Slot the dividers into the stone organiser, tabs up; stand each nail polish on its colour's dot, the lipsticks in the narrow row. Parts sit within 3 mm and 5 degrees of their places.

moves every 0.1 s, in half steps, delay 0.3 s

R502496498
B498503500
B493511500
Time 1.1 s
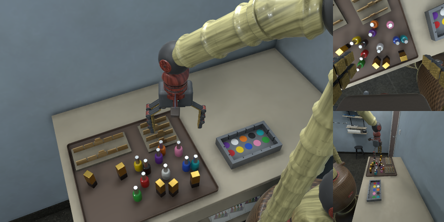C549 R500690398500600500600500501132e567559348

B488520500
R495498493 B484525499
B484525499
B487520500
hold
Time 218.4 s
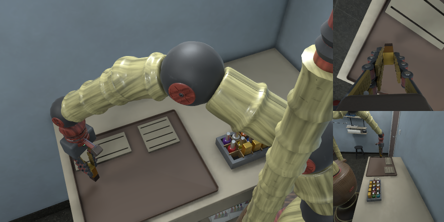C549 R431718383499600500558500581020e511588349

R615496515501558496500
R617496518501562496500
R617496516500564498500
R617496516500568498500
R617496516500570498500
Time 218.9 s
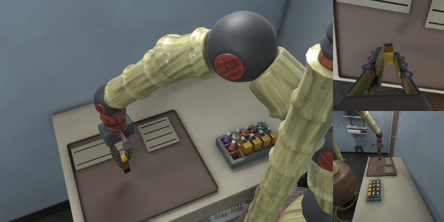C549 R459714388499600500587501550020e529576349

R617496518500570498500
R617498516498570498500
R617496516500570498500
R617496516500570498500
R617496518500568498500
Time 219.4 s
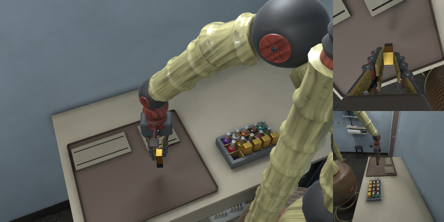C549 R489714392499600500600501493020e545569349

R617498518501564496500
R617498518501560496500
R619498518501556496500
R619496518500554498500
R617496518500548498500
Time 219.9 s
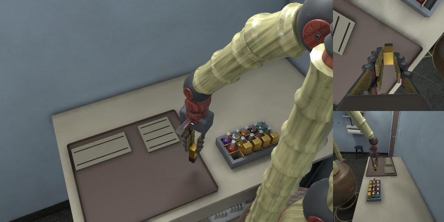C549 R518714397499600499578500438020e560564347

R611496516501540496500
R587498513501528496500
R559498509501518496500
R530496505
R510496502
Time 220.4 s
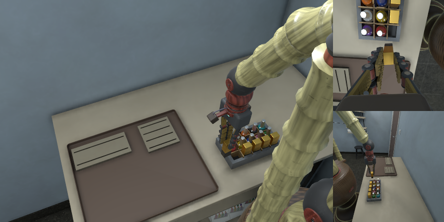C549 R546714401499600499544500410020e572562345

hold
hold
hold
R504500499
R504504499502500500500
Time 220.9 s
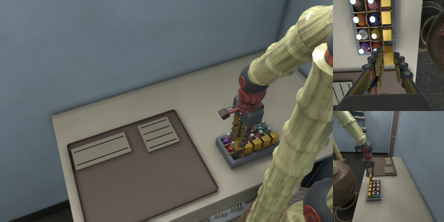C549 R554714403501600499537499407020e574562345

R504512499
R502520498
R502534498
R502544498
R502546498
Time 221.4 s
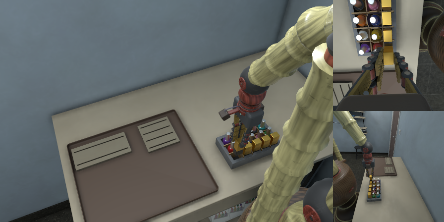C549 R554716403501600500537500407020e574563347

R502538498
R503524497
R503512497502500502510
R503504497502500502505
hold
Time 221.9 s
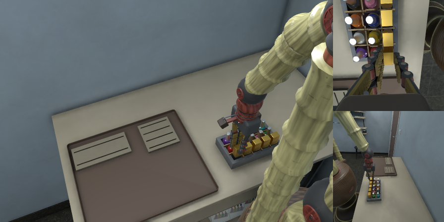C549 R554726403501600500537499407020e571567355

hold
R500502498
hold
hold
hold
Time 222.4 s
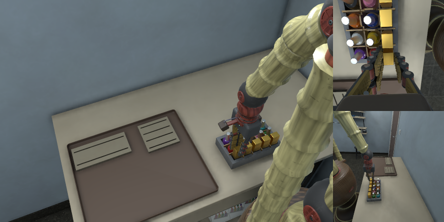C549 R554728403500600500537500407025e571568356

hold
hold
R502488498
R502476498500500500540
R502450498500500500540
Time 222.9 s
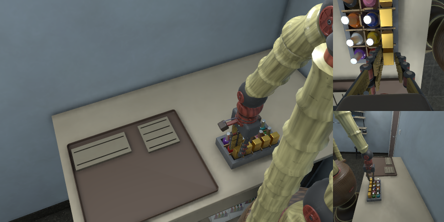C549 R554728403500600500537500407025e571568356

R501426496500500500540
R497402497500500500540
R487390493498500500540
R466394486498500500540
R442408477498500500540
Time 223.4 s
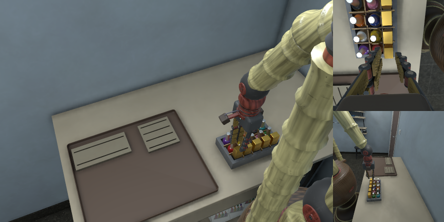C549 R554718403500600501537501407032e573564349

R418438465498500500540
R402464460498500500540
R395486456498500502540
R399496457500500502540
R422498464500500502540
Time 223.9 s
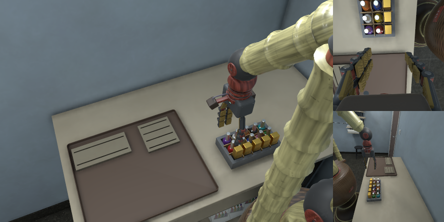C549 R541697398501600501537500407075e577557331

R448498474500500502535
R477498485497500503500
R493498492
hold
hold
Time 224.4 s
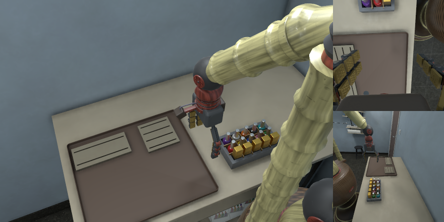C549 R521696390502600501537500407119e572557331

hold
hold
hold
hold
hold
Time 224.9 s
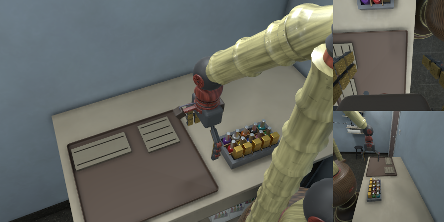C549 R521696389500600500537500407132e572557332

hold
hold
hold
hold
hold
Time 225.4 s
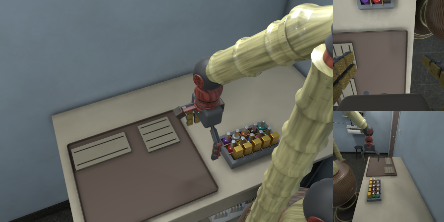C549 R521696389500600500537500407132e572557332

done
